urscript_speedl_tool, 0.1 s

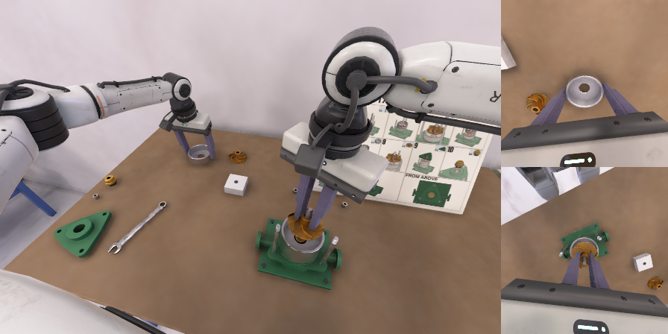R 107 319 211, 0 100 0, -70 0 72, 21. L -186 453 573, 4 98 17, -97 0 24, 90. Base. Head 21 43. Camera 480, 0 68 74, 100 0 0

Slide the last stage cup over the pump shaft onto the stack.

speedl(in_tool([0.000, 0.000, 0.042, 0.00, 0.00, 0.00]), a=5) # right
rq_move(255) # right
speedl(in_tool([-0.004, 0.001, 0.001, 0.00, 0.00, 0.00]), a=5) # left
rq_move(143) # left
set_base([0.000, 0.000, 0.00])
set_head([0.00, 0.00])
